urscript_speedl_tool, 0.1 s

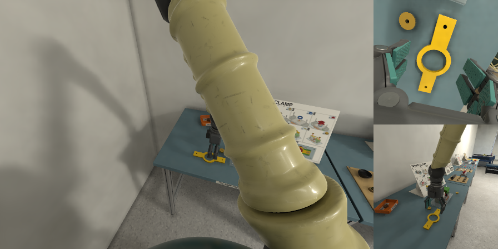R 150 629 550, 1 100 0, -30 0 -95, 88. Base. Camera 697, 0 63 78, 100 0 0

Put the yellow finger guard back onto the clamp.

speedl(in_tool([-0.046, 0.009, 0.056, 0.00, 0.00, 0.00]), a=5)
rq_move(56)
set_base([0.000, 0.000, 0.00])
